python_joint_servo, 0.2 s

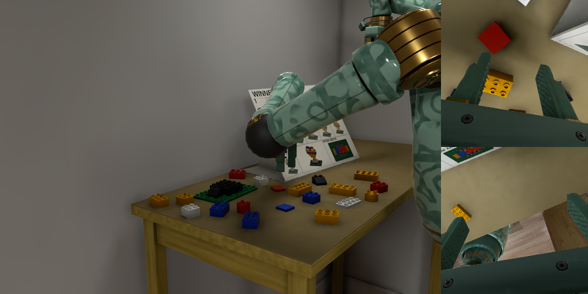R joints 123 49 -91 75 -134 141 153, 543 -361 1134, 0 0 -100, 0 -100 0, 110. L joints 65 20 -56 94 111 -141 -52, 508 104 865, 0 0 -100, 28 -96 0, 51. Torso joints 276. Base. Camera -269 876 1134, 80 -57 -19, -58 -81 -2
right.servo_j([2.146, 0.863, -1.589, 1.312, -2.345, 2.467, 2.662])
right.gripper.move(0.110)
left.servo_j([1.134, 0.349, -0.978, 1.634, 1.937, -2.454, -0.901])
left.gripper.move(0.051)
torso.move(0.276)
base.move(0.000, 0.000, 0.000)

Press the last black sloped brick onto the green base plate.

right.servo_j([2.145, 0.863, -1.588, 1.312, -2.344, 2.465, 2.662])
left.servo_j([1.145, 0.293, -1.010, 1.624, 1.935, -2.459, -1.010])
